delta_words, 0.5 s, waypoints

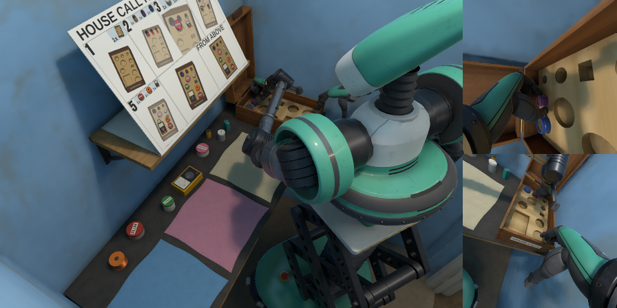R 365 798 891, 0 100 0, -71 1 70, 96, tips 15 -12 123, 21 106 124, 4 106 125, -13 107 122, -28 104 102. L 82 861 1049, -49 87 -4, 9 0 -100, 18, tips 14 -25 124, 15 -70 125, 7 -45 63, -10 -43 56, -22 -42 51. Base. Camera 912, -2 76 65, 100 3 0

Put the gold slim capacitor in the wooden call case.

R right 0t500500500 L left 8 up 56 near 20 ccw 1 open 1t501501500i500500500m499501508r500502504l500502504 B500500500
